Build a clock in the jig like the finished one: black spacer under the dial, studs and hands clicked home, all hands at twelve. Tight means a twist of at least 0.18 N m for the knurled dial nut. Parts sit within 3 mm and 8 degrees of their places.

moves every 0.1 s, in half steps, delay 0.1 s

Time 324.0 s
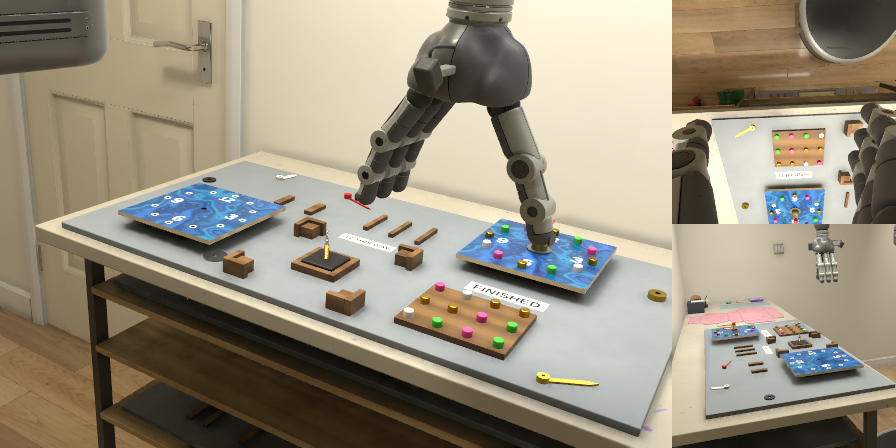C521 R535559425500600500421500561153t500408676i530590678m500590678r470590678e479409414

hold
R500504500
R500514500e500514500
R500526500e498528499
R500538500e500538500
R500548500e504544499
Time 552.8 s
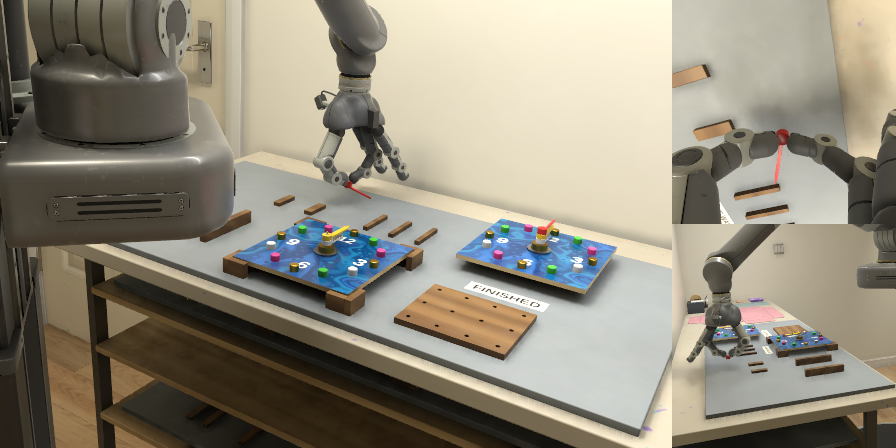C521 R512607581500600501574499567007t500483658i530613667m500513661r470615665e474480509

R486460383500416500500
R485474379498408501500t500502499r500497502
R488488380496404501500
R488496382498402501500
R487500378498402501500
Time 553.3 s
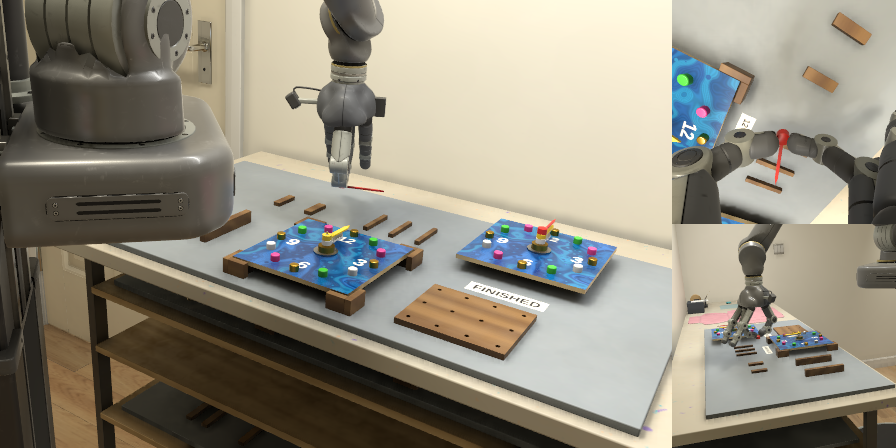C521 R508598549500600501502499600007t500483658i530615666m500513661r470611667e480455489

R484500377497406499500
R484500377497414499500
R486500381498424501500
R490500401498444501500
R493502425498464501500
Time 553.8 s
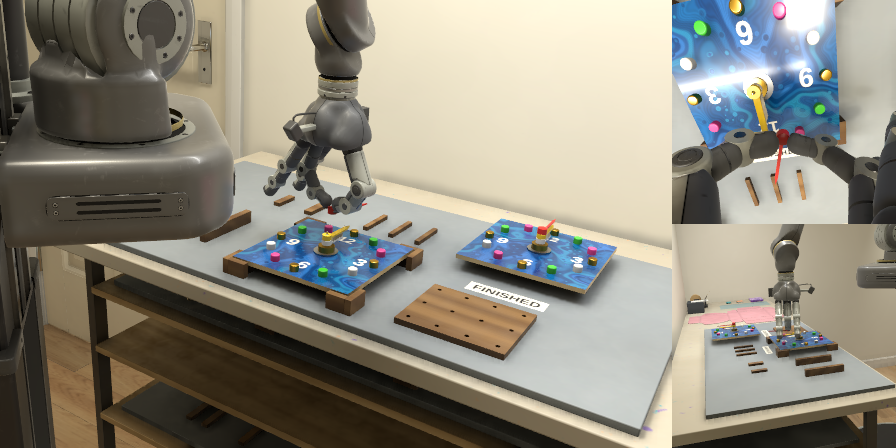C521 R504598516500600501425499566007t500483658i530615666m500513661r470611668e487442470

R496506459498484501500
R498508488
R500506500
R501502502498500501500
hold
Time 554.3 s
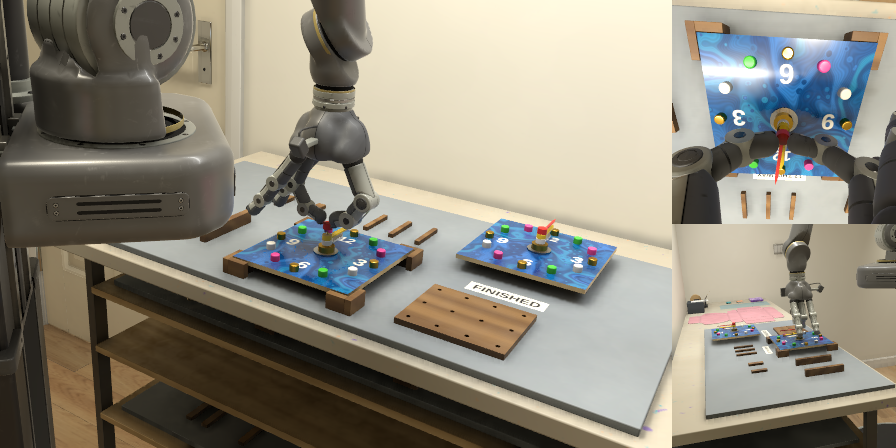C521 R503599505500600501415500553007t500483658i530615666m500513661r470610668e489440465

hold
R500504500500492500500
R500506500500484500500
R500508500500488500500
R500508500
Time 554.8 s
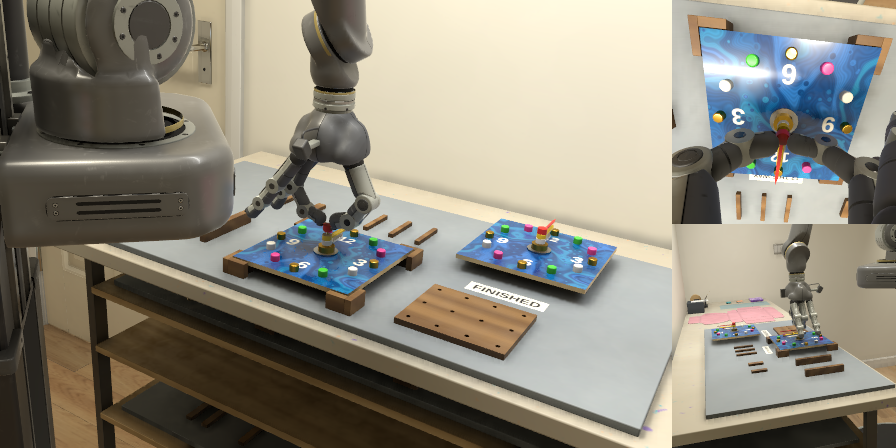C521 R503600505500600500412500547007t500483658i530615666m500513661r470610668e490441466

hold
R500502500
hold
hold
hold
hold
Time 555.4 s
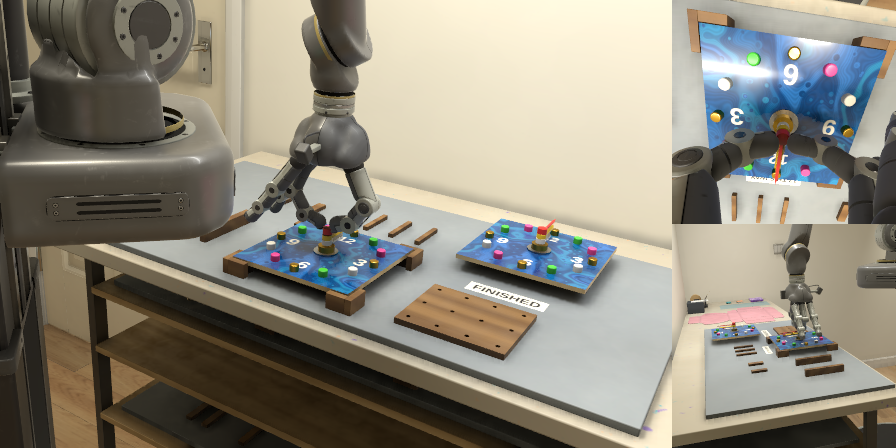C521 R503601505500600500411500546008t500483658i530615666m500513661r470610668e490442467

hold
hold
R498498501
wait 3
Rt500501499i500501499m500498499
Rt500501500i500501500m500499500
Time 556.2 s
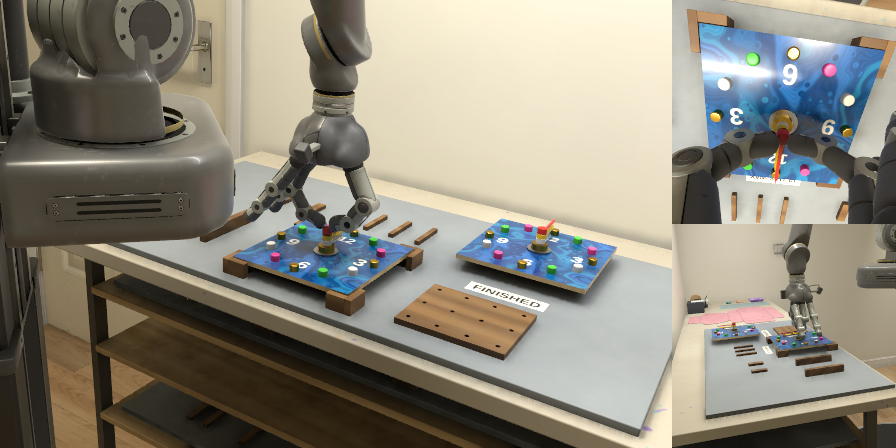C521 R503601505500600500411500546007t500483658i530615666m500513660r470610668e490441466

Rt500498500m500502500
Rt500497500i500501499m500503500
Rt500496500m500504500
Rt500498500i500504497m500504500r500505496
Ri500507495m500502500r500509493
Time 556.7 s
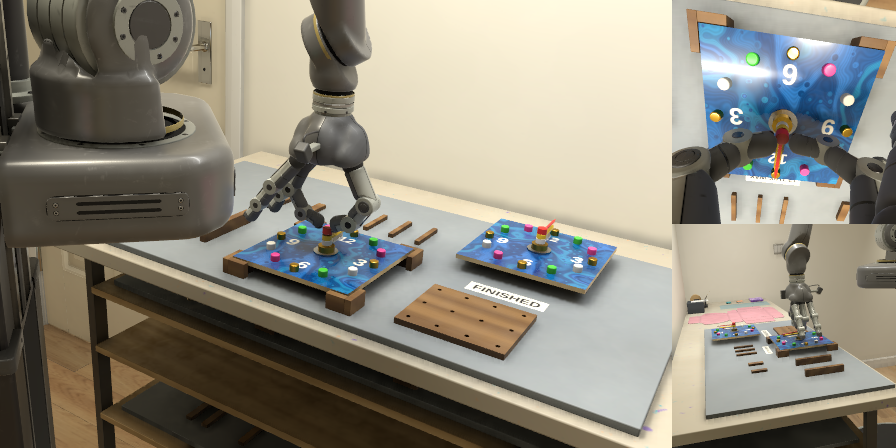C521 R503601505500600500411500546012t500480658i530615665m500516661r470610668e490441467

Rt500501500i500508494r500511492
Ri500506495r500509493
R501494497r500506495
R501492497t500506500i500503497m500494500
R500492500t500505500r500503497
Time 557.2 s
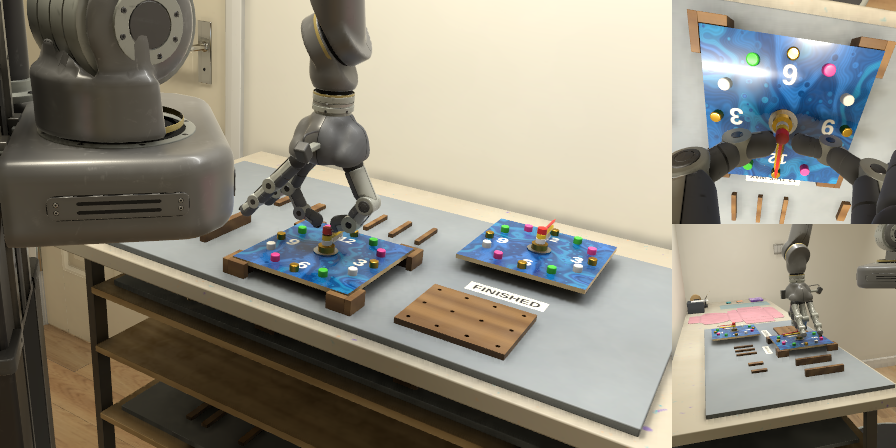C521 R503600505500600500411500546014t500480658i530623659m500518661r470622660e490441466

Rt500505500i500501499
Rt500504499m500494499
Rt500504500m500494500
Rt500504500m500495500
Rt500504500
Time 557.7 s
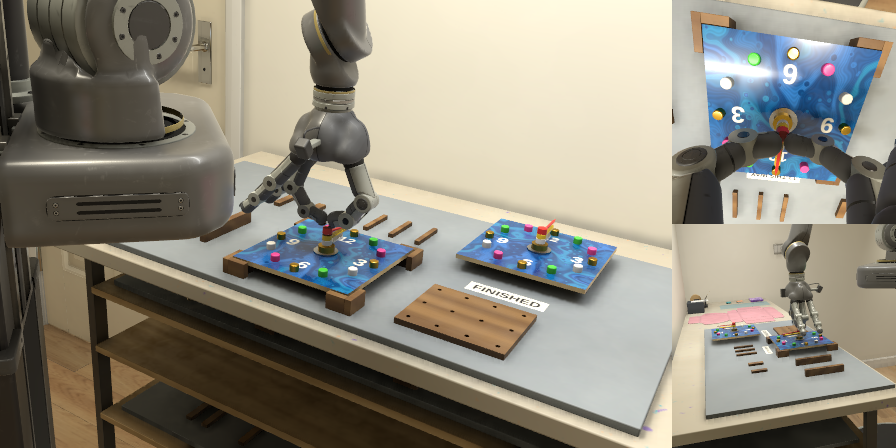C521 R503599505500600500411500546000t500487658i530623659m500509661r470621661e490441465

R500502500t500502499m500496498
R500510500i500499501m500495497r500501499
R500516500i500497503r500499501
R500522500i500496503m500496498r500498502
R500524500t500509496m500485492
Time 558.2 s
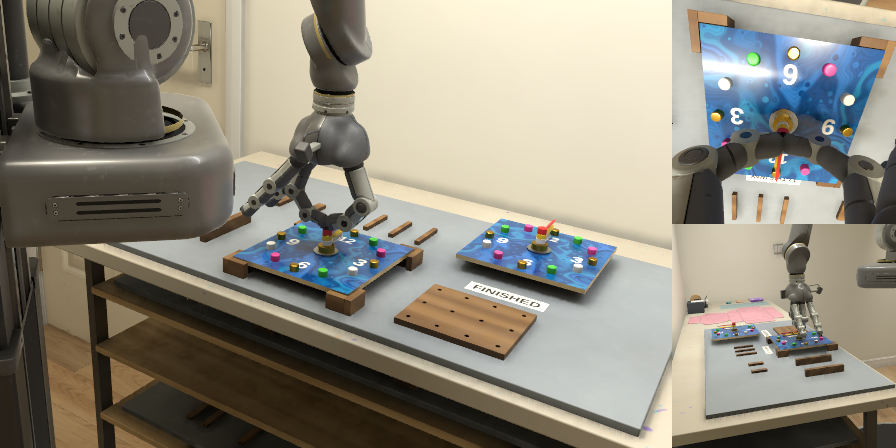C521 R503601505500600500411500546000t500488657i530621661m500507659r470619662e490441466

R499520498t500516491i500496503m500475483r500497502
Rt500520488i500492506m500469477r500495504
Rt500519489m500469478r500493505
Ri500492505r500492506
R499512498t500515491i500497502m500473482r500495503
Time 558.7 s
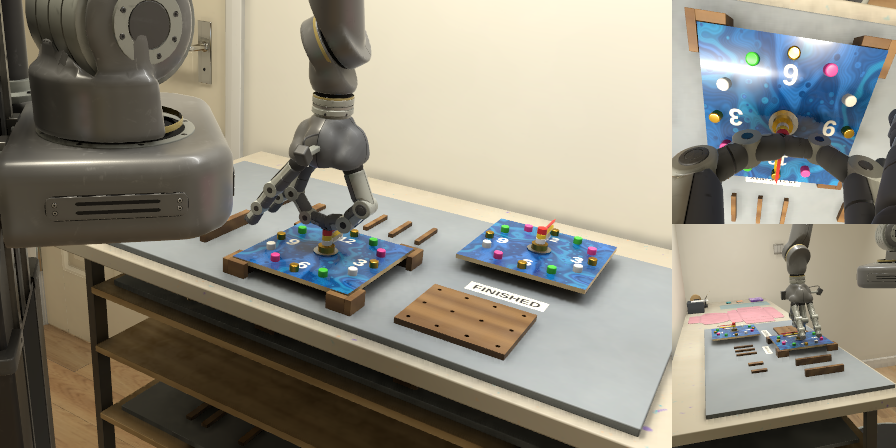C521 R503601505500600501411500545000t500490654i530611668m500506657r470612668e490442467

R499506498t500505497i500505496m500488493r500504497
R499498498t500492502i500513490m500507501r500506495
R499492498t500488504i500514489m500514504r500518486
R499478498m500513503e488486487
R499454498t500493502
